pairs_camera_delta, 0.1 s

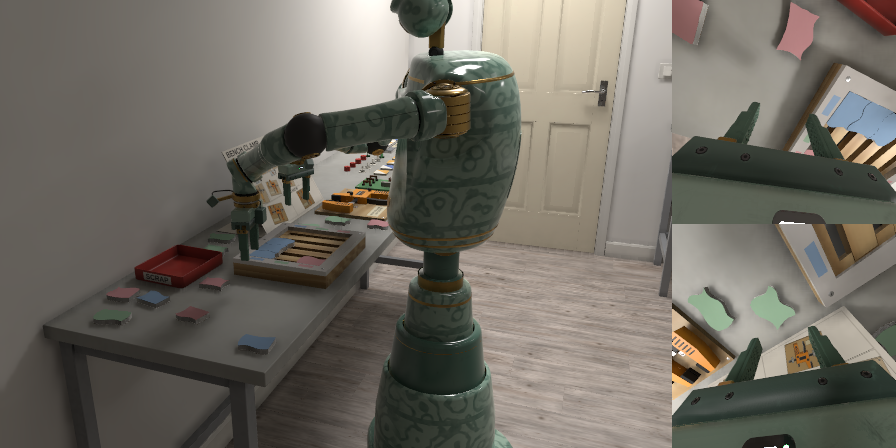R -123 -80 2044, 1 94 35, -70 26 -66, 65. L -218 66 1629, 2 94 33, 20 -33 92, 65. Base. Camera 708, -1 -94 -33

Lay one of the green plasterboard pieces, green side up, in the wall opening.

R: position x=+0 y=+0 z=+0 | L: position x=+0 y=+0 z=-1 rotation rx=+0.1 ry=-0.1 rz=+0.0 | base forward=+8 left=+13 turn_left=+2.6
